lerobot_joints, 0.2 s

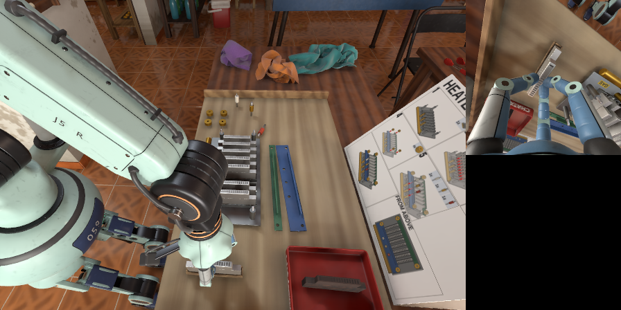R joints 14 15 108 -3 46 -101, 425 -124 89, 0 -8 -100, 1 100 -8, 6, tips 0 -17 146, 4 5 145, -7 5 144. Torso joints 217. Base. Camera 488 -250 566, -6 63 -77, 100 5 -3
{"j1.pos": 13.6, "j2.pos": 15.4, "j3.pos": 108.0, "j4.pos": -2.5, "j5.pos": 45.7, "j6.pos": -101.1, "grip.pos": 4, "thumb_x.pos": 0.0, "thumb_y.pos": -16.6, "thumb_z.pos": 146.4, "index_x.pos": 4.3, "index_y.pos": 5.4, "index_z.pos": 145.3, "middle_x.pos": -7.3, "middle_y.pos": 5.5, "middle_z.pos": 144.2, "t1.pos": 217.4, "forward.pos": 0.0, "left.pos": 0.0, "turn_left.pos": 0.0}

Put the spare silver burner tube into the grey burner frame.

{"j1.pos": 13.7, "j2.pos": 12.6, "j3.pos": 106.1, "j4.pos": -2.4, "j5.pos": 50.4, "j6.pos": -101.5, "grip.pos": 0, "thumb_x.pos": 0.0, "thumb_y.pos": -2.9, "thumb_z.pos": 139.9, "index_x.pos": -8.9, "index_y.pos": -5.4, "index_z.pos": 135.5, "middle_x.pos": 3.7, "middle_y.pos": -1.5, "middle_z.pos": 137.4, "t1.pos": 217.5, "forward.pos": 0.0, "left.pos": 0.1, "turn_left.pos": 0.0}
